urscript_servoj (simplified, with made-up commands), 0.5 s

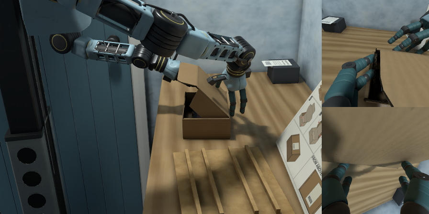R joints 58 11 -79 47 92 -54 -75, 554 1 98, 3 51 -86, -16 85 50, 108, tips 18 -62 131, 19 62 131, -19 61 131, -19 -62 131. L joints -19 12 -23 108 -29 -26 132, 476 121 124, 88 -16 -44, -14 -99 9, 0, tips 19 7 130, 19 -6 131, -19 -8 130, -19 5 131. Torso joints 870. Base. Camera 189 -1175 610, 10 91 -40, 99 -13 -5
right: servoj([1.0057, 0.1989, -1.3822, 0.8281, 1.6020, -0.9459, -1.3028])
right: rq_move(9)
right: set_thumb([0.018, -0.062, 0.131])
right: set_index([0.019, 0.062, 0.131])
right: set_middle([-0.019, 0.061, 0.131])
right: set_ring([-0.019, -0.062, 0.131])
left: servoj([-0.3301, 0.2166, -0.4024, 1.8771, -0.5063, -0.4504, 2.3051])
left: rq_move(255)
left: set_thumb([0.019, 0.007, 0.130])
left: set_index([0.019, -0.006, 0.131])
left: set_middle([-0.019, -0.008, 0.130])
left: set_ring([-0.019, 0.005, 0.131])
set_torso([0.870])
set_base([0.000, 0.000, 0.0000])

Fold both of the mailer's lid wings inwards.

right: servoj([1.0058, 0.1993, -1.3793, 0.8249, 1.6053, -0.9531, -1.3154])
right: rq_move(8)
right: set_index([0.019, 0.061, 0.131])
right: set_ring([-0.019, -0.061, 0.131])
left: servoj([-0.3457, 0.2257, -0.4027, 1.8962, -0.5058, -0.4536, 2.3018])
left: set_thumb([0.019, 0.009, 0.130])
left: set_index([0.019, -0.007, 0.131])
left: set_ring([-0.019, 0.007, 0.131])
